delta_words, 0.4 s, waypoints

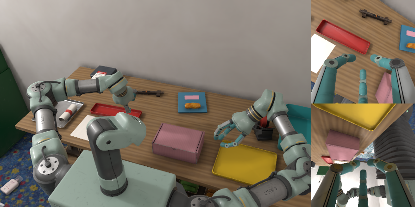R 210 849 791, -69 72 -5, -30 -35 -89, 22, tips 0 -17 147, 18 10 147, -16 10 147. L -175 857 1046, 7 86 50, 77 -37 53, 42, tips 0 29 146, 25 -14 146, -25 -15 146. Base. Camera 1017, -3 64 77, 100 5 0

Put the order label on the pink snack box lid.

R right 1 near 4 ccw 1 close 16t500509498i492495498m509495498 L left 81 down 2 away 81 tipaway 11 cw 11 tipleft 2 close 2t500499500i499500501m501501501 B500500500
